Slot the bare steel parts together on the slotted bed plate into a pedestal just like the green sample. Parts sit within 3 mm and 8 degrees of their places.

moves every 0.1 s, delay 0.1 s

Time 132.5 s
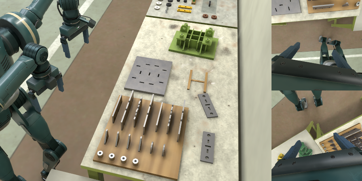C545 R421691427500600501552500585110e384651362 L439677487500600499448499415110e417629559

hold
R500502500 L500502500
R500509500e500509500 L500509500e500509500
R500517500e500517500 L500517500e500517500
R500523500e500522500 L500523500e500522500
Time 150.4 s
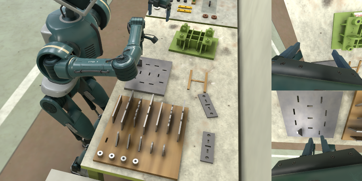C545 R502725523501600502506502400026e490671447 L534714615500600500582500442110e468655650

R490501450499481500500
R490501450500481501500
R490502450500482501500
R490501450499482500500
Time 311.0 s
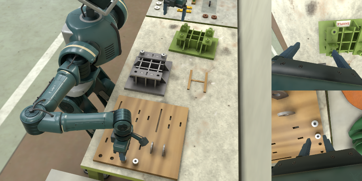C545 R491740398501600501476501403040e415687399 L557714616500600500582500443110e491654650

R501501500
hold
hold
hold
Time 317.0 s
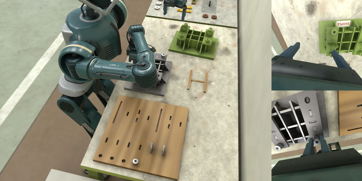C545 R501729516500600500476500403022e511671441 L557714616500600500582500443110e491654650

R500505500
R500504500
R500504500
R500504500
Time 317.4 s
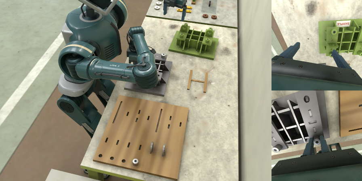C545 R501731516500600500476500403022e511672441 L557714616500600500582500443110e491654650

hold
hold
R500500500
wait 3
R500500500500500500512
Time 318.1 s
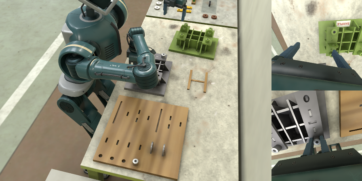C545 R501732516500600500476500403022e511672441 L557714616500600500582500443110e491654650

hold
hold
hold
R500498500500500500506
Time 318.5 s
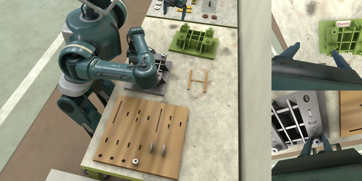C545 R501732516500600500476500403034e511672441 L557714616500600500582500443110e491654650

R500487499
R500475495
R500476478
R500484458
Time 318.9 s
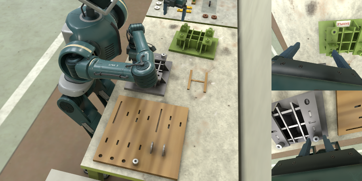C545 R501725514500600500476500403040e510670440 L557714616500600500582500443110e491654650

R500494446
R500501444
R500505445
R500506444
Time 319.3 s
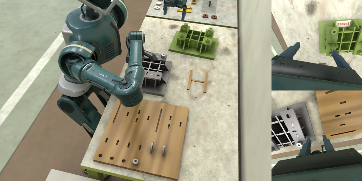C545 R502723494500600501476501403040e496672419 L557714616500600500582500443110e491654650

R500506444
R500507444
R500507444
R500507445
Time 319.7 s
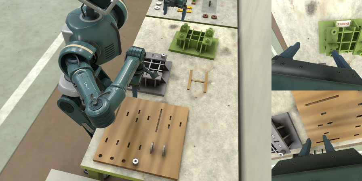C545 R502726467500600501476501403040e472679401 L557714616500600500582500443110e491654650

R500507445
R501507444
R500506444
R500506444
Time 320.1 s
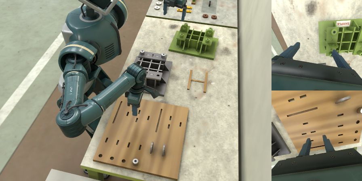C545 R502729443500600501476501403040e447684395 L557714616500600500582500443110e491654650

R501506445
R501506445
R501508445
R501510445
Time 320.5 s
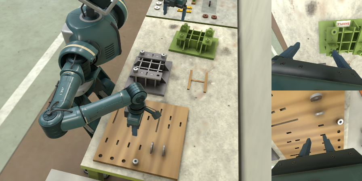C545 R502731419500600501476501403040e432686395 L557714616500600500582500443110e491654650

R500512449
R500515454
R501517467
R501516481
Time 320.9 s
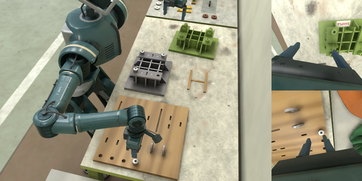C545 R502737398500600501476501403040e427686396 L557714616500600500582500443110e491654650

R501511492
R501506497
hold
hold
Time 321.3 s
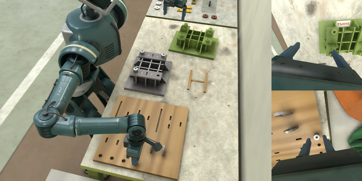C545 R503741394500600500476500403040e427687396 L557714616500600500582500443110e491654650

R500500501
hold
hold
R500509501
R500517501501500500500
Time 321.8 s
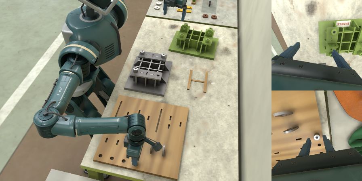C545 R503741395500600500476500403040e427687396 L557714616500600500582500443110e491654650

R501519501
R500515500
R500508500
hold
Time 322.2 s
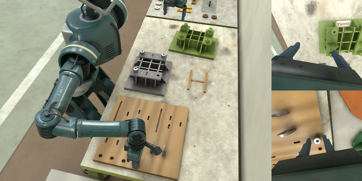C545 R503748395500600501476501403040e428687396 L557714616500600500582500443110e491654650

hold
R500500500500500500460
hold
hold
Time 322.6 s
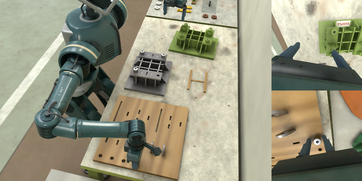C545 R503749395500600501476501403040e427687396 L557714616500600500582500443110e491654650

hold
hold
hold
R500499500
R500491500
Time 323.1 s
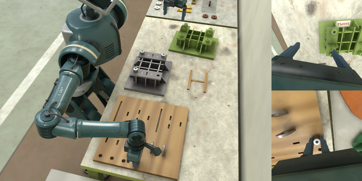C545 R503749395500600501476501403022e427687396 L557714616500600500582500443110e491654650

R500480500
R501466501
R501456504
R504454516
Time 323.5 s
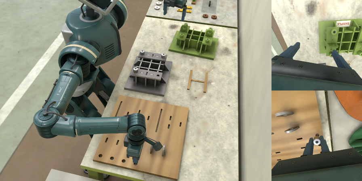C545 R503738395501600501476501403022e427687396 L557714616500600500582500443110e491654650

R507458529
R510469540
R512480548e523493498 Le500500500
R513490552
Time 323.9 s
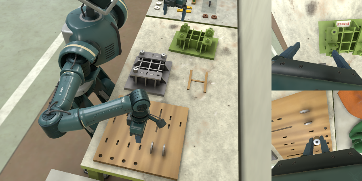C545 R506723409500600501476501403022e432686395 L557714616500600500582500443110e491654650

R514494553
R513499554
R513500554
R514501554
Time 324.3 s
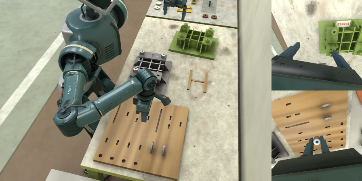C545 R512720432500600500476500403022e446683395 L557714616500600500582500443110e491654650

R514500554
R513500554e547492513
R513500554e547489517
R513500554
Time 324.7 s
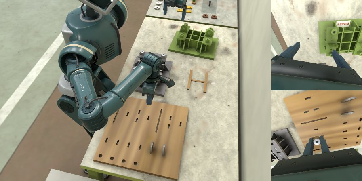C545 R517721456500600501476500403022e466680399 L557714616500600500582500443110e491654650

R514500554
R514500554
R513500554
R513501553
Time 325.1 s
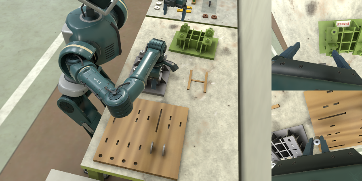C545 R522721476500600501476501403022e487676410 L557714616500600500582500443110e491654650

R513502553
R512505550
R511507545
R508511532
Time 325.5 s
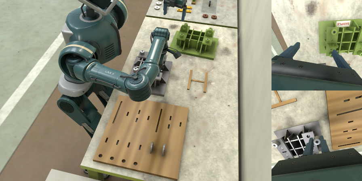C545 R528722502499600501476501403022e504675428 L557714616500600500582500443110e491654650

R505513518e509501515
R502509507e503500505
R501504502
hold
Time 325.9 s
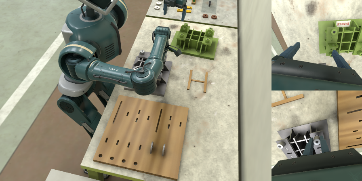C545 R530727509500600501476501403022e509675436 L557714616500600500582500443110e491654650

hold
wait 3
R500501499
R499503499
R499505500
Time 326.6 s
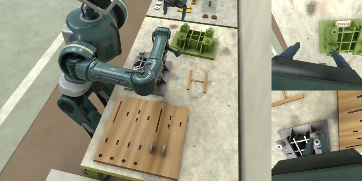C545 R530727509500600501476501403022e509676436 L557714616500600500582500443110e491654650

R499506500
R499506500
R500505500
R500505500
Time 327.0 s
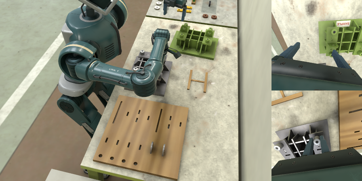C545 R530729509500600501476501403022e509677436 L557714616500600500582500443110e491654650

R500505500
R500504500
R500503500
R500503500
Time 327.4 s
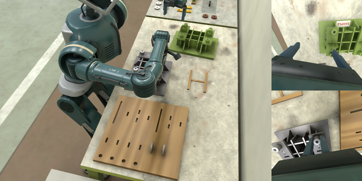C545 R530732509500600501476501403022e509678436 L557714616500600500582500443110e491654650

hold
hold
R500500500
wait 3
R500500500500500500512
hold
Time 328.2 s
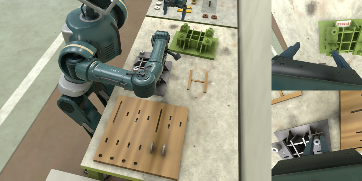C545 R530732509500600501476501403022e509678435 L557714616500600500582500443110e491654650

hold
hold
R500497500500500500506
R500485499
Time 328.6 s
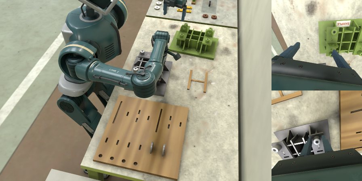C545 R530732509500600501476501403039e509678435 L557714616500600500582500443110e491654650

R499474495500498500486
R497477481499491500500
R496485467499485500500
R496493460500482501500
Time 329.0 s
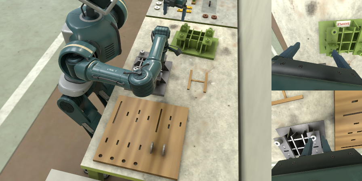C545 R529723503500600500485500401026e507674433 L557714616500600500582500443110e491654650

R495498459500481501500
R495502460500481500500
R495502460500482500500
R495503460500482500500
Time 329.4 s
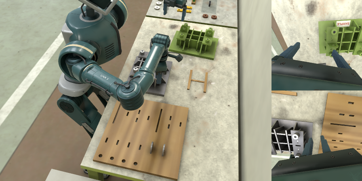C545 R527722486500600501513501401026e497677419 L557714616500600500582500443110e491654650

R495504460499481500500
R496504460499481500500
R496504460500482500500
R495504460500482500500
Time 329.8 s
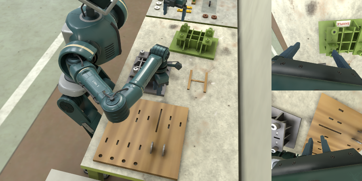C545 R525724468500600501540501408026e484680408 L557714616500600500582500443110e491654650

R495503460499481500500
R495503460499481500500
R496504460500481500500
R496504460500482500500
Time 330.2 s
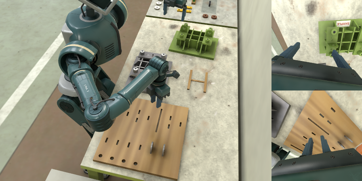C545 R523725451500600500563500423026e470683400 L557714616500600500582500443110e491654650

R495504460500482500500e471499492
R495504460499481500500
R496504461499481500500
R496506460500481500500
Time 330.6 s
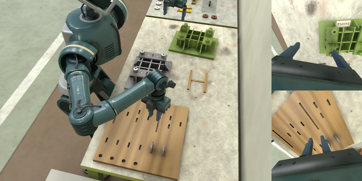C545 R521727433500600500582500443026e458684396 L557714616500600500582500443110e491654650

R495507460500482500500
R495508463499483500500
R496509467499484500500
R497511476500488500500
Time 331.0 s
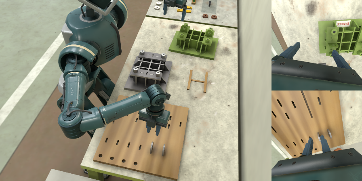C545 R519730417500600500594500467026e448686395 L557714616500600500582500443110e491654650

R498511484500493500500
R499508492499497500500
R500504498
hold
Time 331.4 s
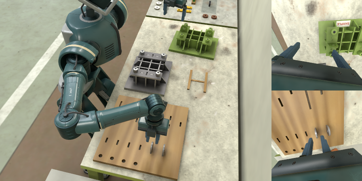C545 R519734411500600500597500476026e445687395 L557714616500600500582500443110e491654650

R500500501500500500500
R500500500
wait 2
R501502501
R501508503501500500500
R501516504501499500500
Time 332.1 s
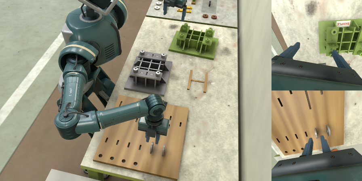C545 R519735411500600500597500476026e445687395 L557714616500600500582500443110e491654650

R501523503
R500526502
R500522501
R500515500
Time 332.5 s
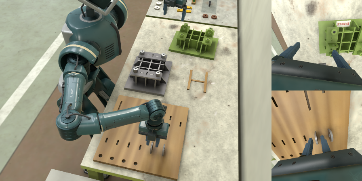C545 R519744412500600501597500477026e446689395 L557714616500600500582500443110e491654650

R500507500
hold
hold
R500500500500500500474
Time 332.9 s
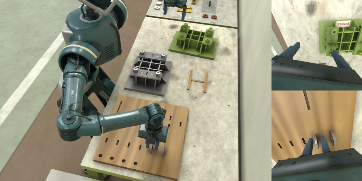C545 R519748412500600501597500477026e445689395 L557714616500600500582500443110e491654650

hold
hold
hold
hold
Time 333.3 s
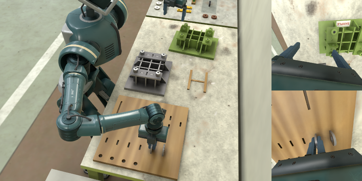C545 R519748412500600501597500477007e445689395 L557714616500600500582500443110e491654650

hold
R500499500
R500492500
R500481500
R500467500
